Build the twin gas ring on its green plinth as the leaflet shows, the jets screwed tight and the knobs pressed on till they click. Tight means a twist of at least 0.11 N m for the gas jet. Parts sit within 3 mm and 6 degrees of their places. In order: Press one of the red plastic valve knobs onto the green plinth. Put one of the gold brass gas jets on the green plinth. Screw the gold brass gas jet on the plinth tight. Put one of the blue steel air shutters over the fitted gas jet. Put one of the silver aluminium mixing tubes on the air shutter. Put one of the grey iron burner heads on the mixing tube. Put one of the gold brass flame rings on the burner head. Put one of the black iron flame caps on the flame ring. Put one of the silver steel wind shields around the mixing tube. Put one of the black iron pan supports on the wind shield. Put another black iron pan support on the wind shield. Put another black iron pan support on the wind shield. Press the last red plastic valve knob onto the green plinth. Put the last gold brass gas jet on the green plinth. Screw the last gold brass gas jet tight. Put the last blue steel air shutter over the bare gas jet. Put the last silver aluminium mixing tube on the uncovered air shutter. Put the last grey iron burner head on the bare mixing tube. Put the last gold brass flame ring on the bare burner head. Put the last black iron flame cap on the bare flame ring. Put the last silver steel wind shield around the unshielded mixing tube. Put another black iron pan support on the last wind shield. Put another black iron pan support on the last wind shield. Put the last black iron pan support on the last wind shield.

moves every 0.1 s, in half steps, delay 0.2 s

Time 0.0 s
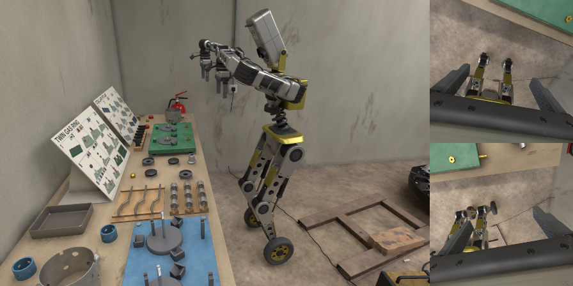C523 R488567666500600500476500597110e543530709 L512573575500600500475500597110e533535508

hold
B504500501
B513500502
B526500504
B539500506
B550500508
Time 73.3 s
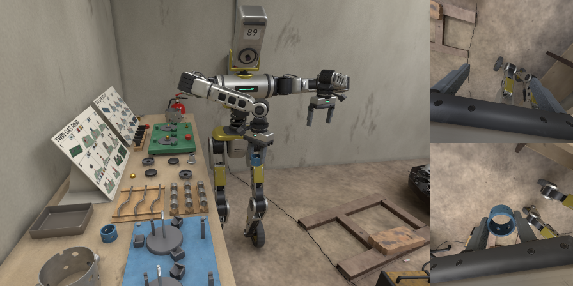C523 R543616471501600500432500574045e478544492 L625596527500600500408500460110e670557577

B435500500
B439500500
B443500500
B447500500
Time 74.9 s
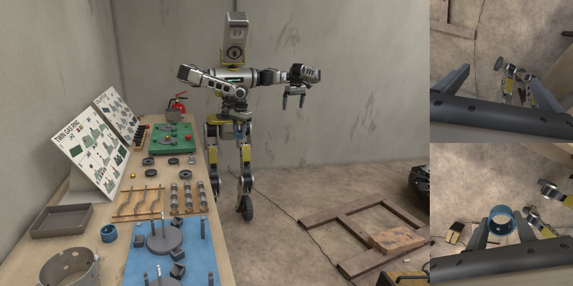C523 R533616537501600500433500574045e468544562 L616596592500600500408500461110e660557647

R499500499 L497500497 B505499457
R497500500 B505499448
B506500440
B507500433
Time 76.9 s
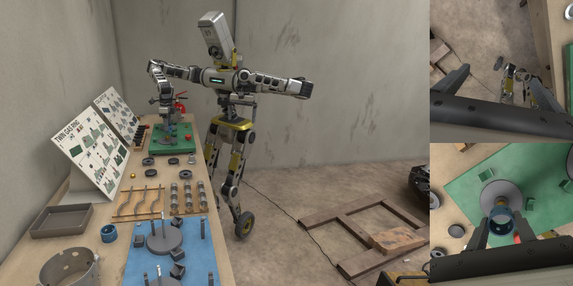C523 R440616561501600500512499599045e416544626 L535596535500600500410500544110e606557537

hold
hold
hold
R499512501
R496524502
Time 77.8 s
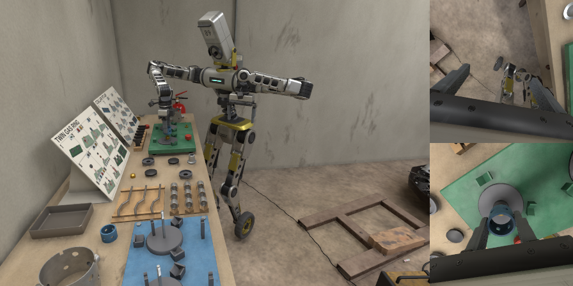C523 R439619562500600501512499599045e415546627 L534596535500600500410500544110e605557536

R500512500
hold
hold
hold
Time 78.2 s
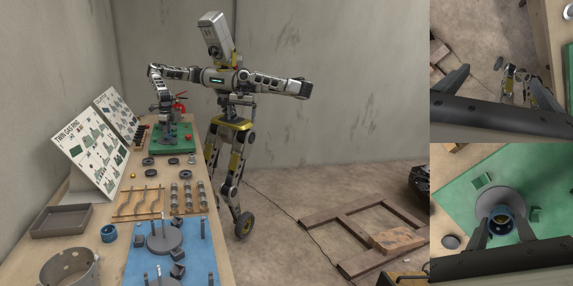C523 R439626562500600501512499599045e415549626 L534596535500600500410500544110e605557536

hold
R500500500
R500504500
R500508500
R500510500
R500512500
R500512500
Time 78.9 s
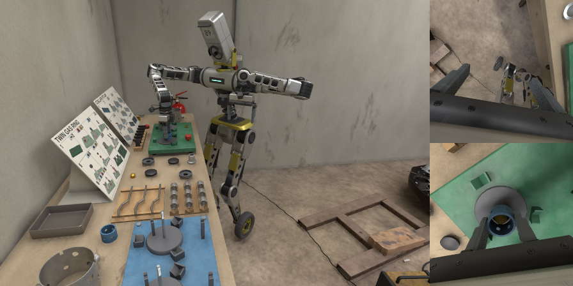C523 R439627562500600501512499599045e415550626 L534596535500600500410500544110e605557536

R500510500
hold
hold
R500504500500500500518
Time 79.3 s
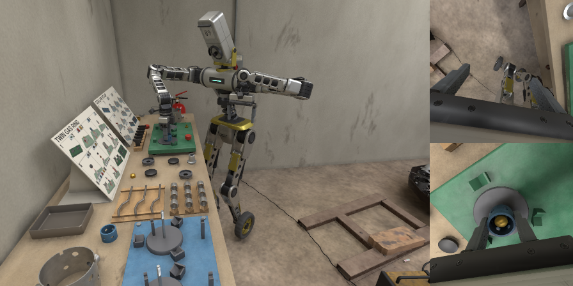C523 R439629562500600500512500599045e415551626 L534596535500600500410500544110e605557536

hold
hold
hold
R500498500
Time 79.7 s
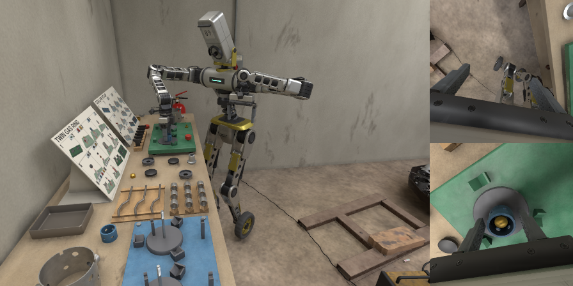C523 R439630562500600500512500599063e415551626 L534596535500600500410500544110e605557536

R500486500
R500472500
R496456513
R491446533500502500500
R482454563501504501500
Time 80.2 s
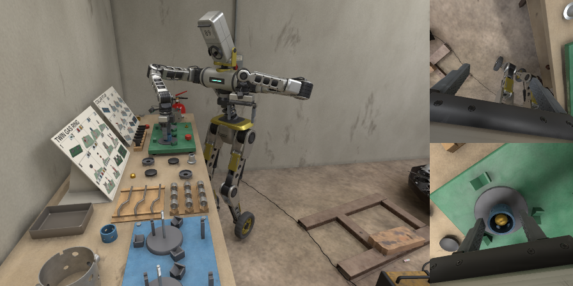C523 R439627562500600500512500599063e415550626 L534596535500600500410500544110e605557536

R474468588501504501487e467468579
R469480603500506503500e466472594
R468486607500508503500
R468490607503510503500
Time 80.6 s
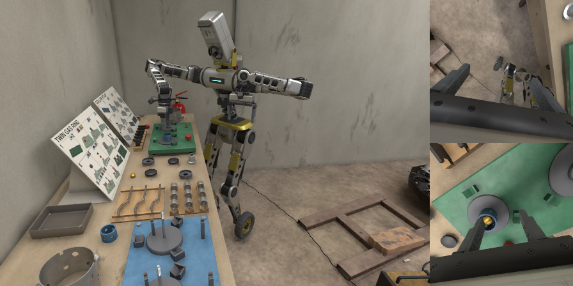C523 R435618574499600500514500599063e409543638 L534596535500600500410500544110e605558536

R468490607503510503500
R468492607502510504500
R468494607502510504500
R465494604503510503500e506514616
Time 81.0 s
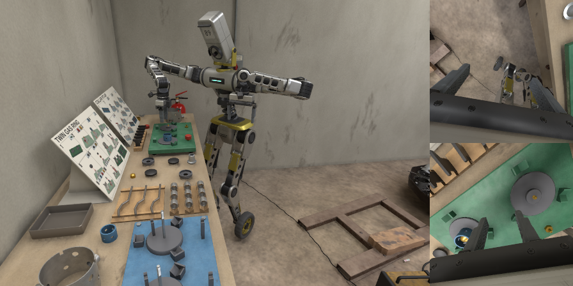C523 R428615597497600501521500598050e404541661 L534596535500600500410500544110e605557536

R462494604504510504500
R456494604503510506500
R450494602502510504500
R443494598503510503500
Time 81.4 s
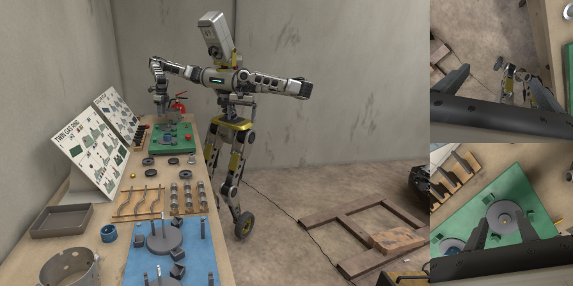C523 R421613619495600501528500596050e405545687 L534596535500600500410500544110e605557536

R440494595504508504500
R435494592504508504500
R429494590504510504500
R423494584503510506500
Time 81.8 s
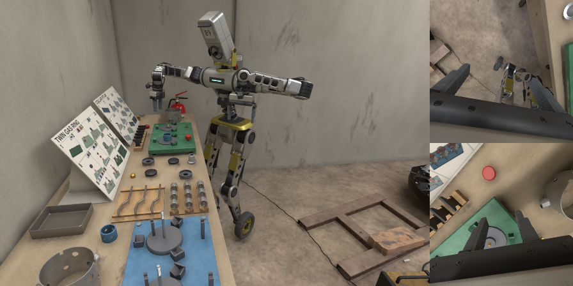C523 R410612640492600503534500594050e414558711 L534596535500600500410500544110e605558536

R419492580503510506500e538540533
R414492576504510504500e528532523
R410494572504510504500e514516511
R406494568504510504500e506504506
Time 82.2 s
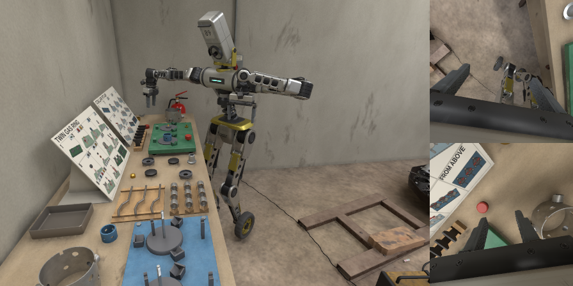C523 R394610658489599504541501591050e424568722 L534596535500600500410500544110e605558536

R404494563504510504500e494498494
R401494558503510506500
R398494555502510504500
R397496554503510506500
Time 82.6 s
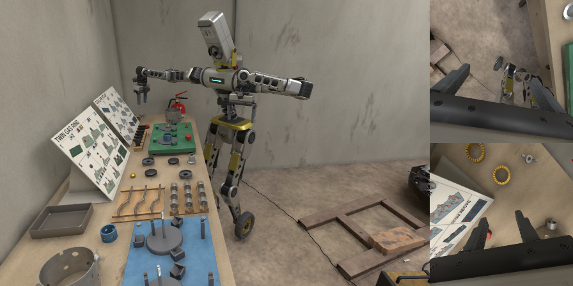C523 R375609672488599507547500588050e426570723 L534596535500600500410500544110e605557536

R398500552503510506500
R398506552504510504500
R400512554504508504500
R404522552503508506500
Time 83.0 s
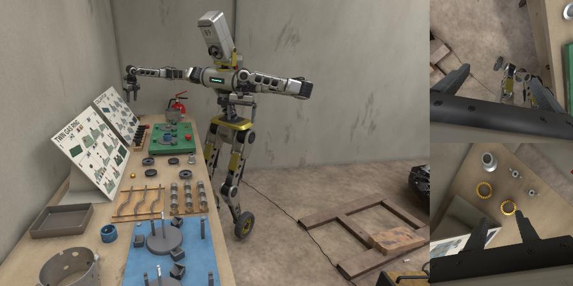C523 R357608682486599509553500585050e421565719 L534596535500600500410500544110e605557536

R411534548503508506500
R427544536
R448548525502502504500
R469544515502502504500
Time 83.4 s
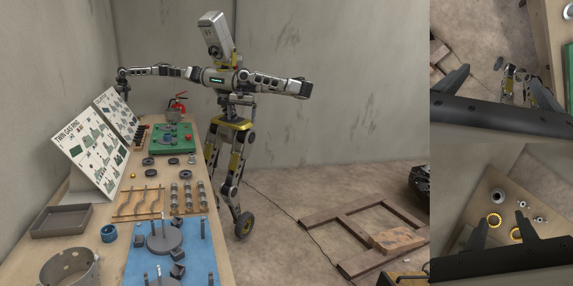C523 R335613694485598511559500581050e412557708 L534596535500600500410500544110e605557536

R485536507
R493520502
R497508500
hold
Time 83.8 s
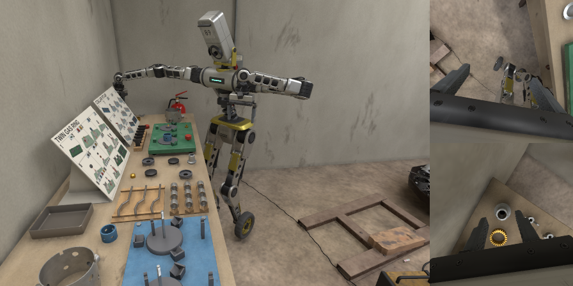C523 R327622698484598512560500580050e407558699 L534596535500600500410500544110e605557536

hold
R501512499
R504526496
R503538497
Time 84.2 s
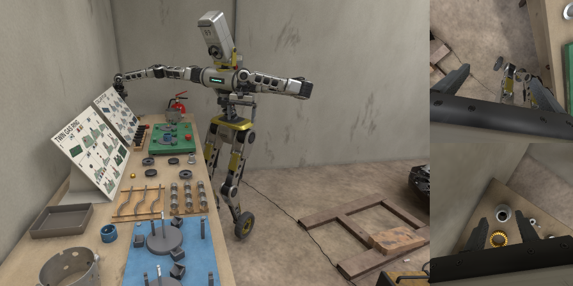C523 R327623698483598513560500580050e407558699 L534596535500600500410500544110e605557536

R503546500
R500544500
R500536500
R500526500
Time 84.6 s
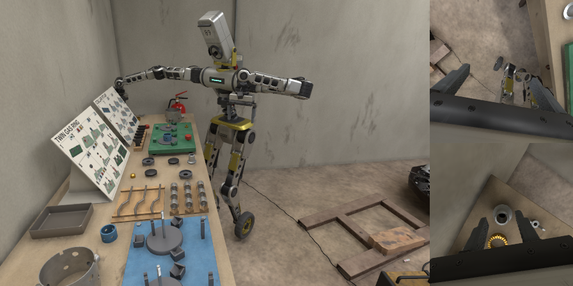C523 R328631698483598513560500580050e407560698 L534596535500600500410500544110e605557536

R500518500
hold
R500502500
hold
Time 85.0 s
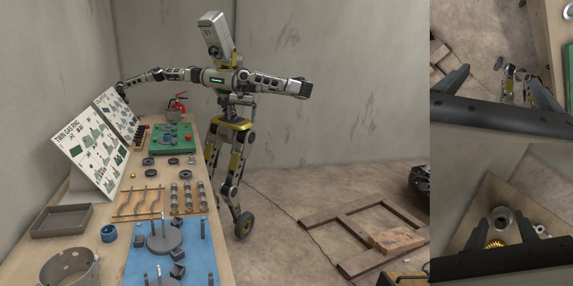C523 R328637698483598513560500580050e406563696 L534596535500600500410500544110e605557536

R500500500500500500460
R500500500500500500460
R500500500500500500460
hold
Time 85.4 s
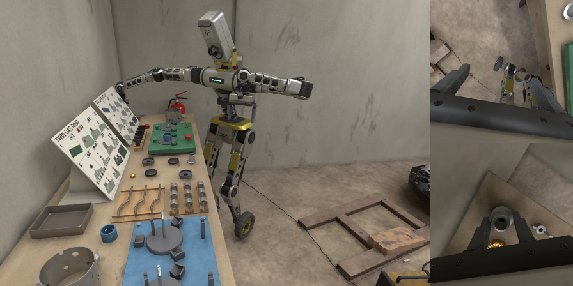C523 R328638697483598512560500580041e406563696 L534596535500600500410500544110e605557536

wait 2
R500484500
R501466501
R501440501
R506420503
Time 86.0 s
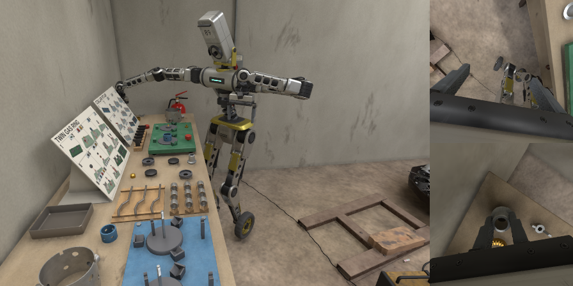C523 R328635698483598513560500580028e406562696 L534596535500600500410500544110e605557536

R517408511
R533408523
R559434539
R580464543500500497500
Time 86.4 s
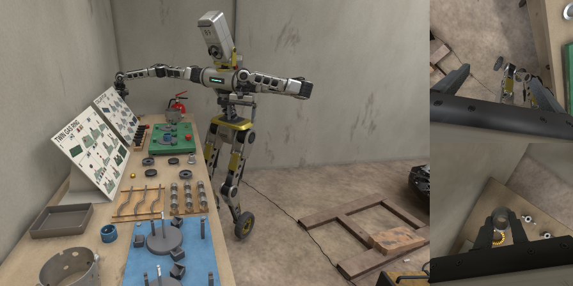C523 R330618699483598512560500580028e409558703 L534596535500600500410500544110e605557536

R592486510500498497500
R594496468501496499500
R589500435501494499500
R578500420500492497500e520518516
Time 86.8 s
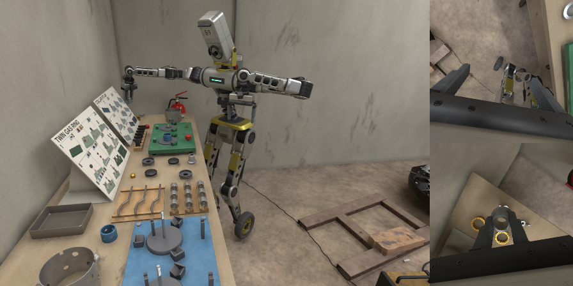C523 R347611703483598512559501581028e422565721 L534596535500600500410500544110e605557536

R570500409499490499500e509512505
R564502403499488499500e496502496
R561502401499488499500
R561502401500488497500
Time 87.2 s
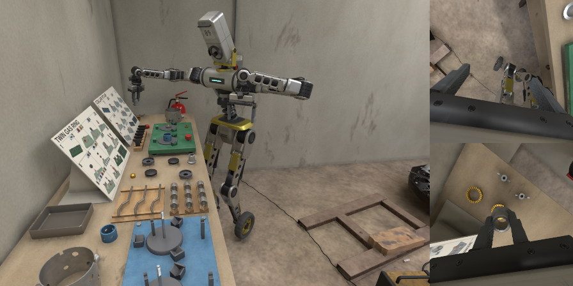C523 R363610686481598512554500584028e428570725 L534595535500600500410500544110e605558536

R561500401500488497500
R561502401500490497500
R561502401499490499500
R560502402499488499500
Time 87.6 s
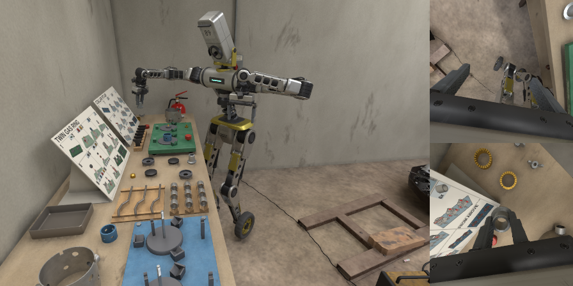C523 R376610665481598510547500588028e424566722 L534596535500600500410500544110e605557536

R560500402499488499500
R560500402499488499500
R560500402499490499500e457456423
R560500402499490499500
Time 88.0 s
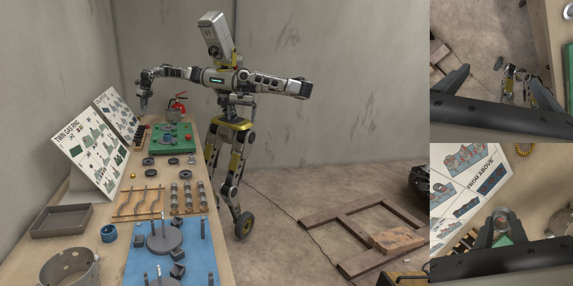C523 R388610644480598509540500592028e415559712 L534596535500600500410500544110e605557536

R558498404500488500500
R560500405500488500500
R558500404499490499500e479464394
R558498404499490499500
